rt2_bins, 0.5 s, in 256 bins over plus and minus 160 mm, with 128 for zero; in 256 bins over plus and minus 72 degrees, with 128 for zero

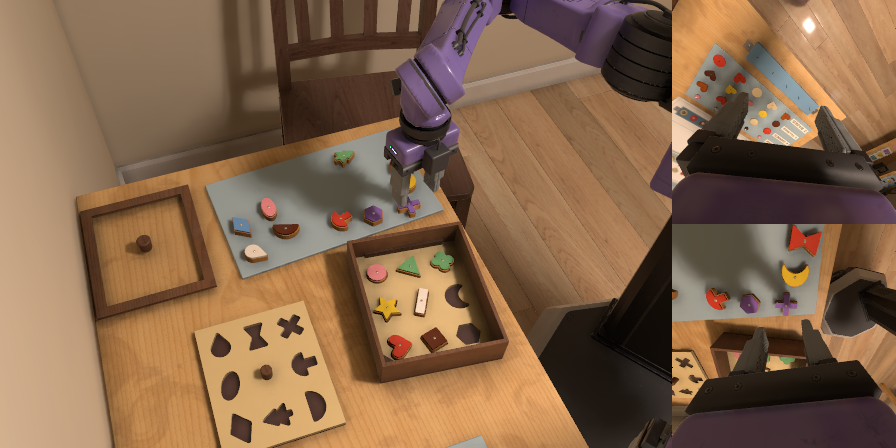R 296 -451 882, 1 1 -100, -92 40 -1, 48. L 581 5 1028, 0 0 -100, 0 100 0, 94. Base. Camera 921 -141 1694, -49 -36 -80, -59 81 0

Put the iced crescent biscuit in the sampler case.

0 98 103 102 128 128 127 124 128 128 128 128 128 128 0 128 128 128
